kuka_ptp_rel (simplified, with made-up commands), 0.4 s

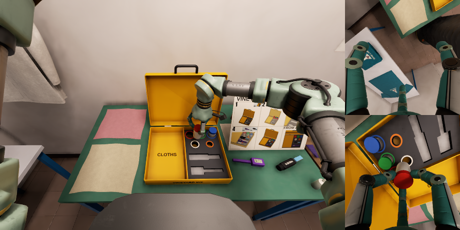R joints 87 26 -102 86 -119 91 91, 544 -130 163, 0 -1 -100, -54 84 0, 36, tips 0 -23 146, 23 14 146, -24 14 146. L joints 128 -8 72 91 -4 140 121, 327 453 597, 0 0 -100, 0 -100 0, 142, tips 0 82 147, 71 -41 147, -71 -41 147. Torso joints 491. Base. Head 0 46. Camera 108 0 707, 69 0 -72, 0 -100 0

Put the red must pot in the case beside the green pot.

R: PTP_REL {A1 -4.34, A2 -6.50, A3 -0.03, A4 -13.17, A5 0.54, A6 -2.90, A7 -4.21}
R: GRIP(21.6)
L: PTP_REL {A1 0.08, A2 -0.10, A3 -0.04, A4 0.15, A5 -0.06, A6 -0.06, A7 -0.05}
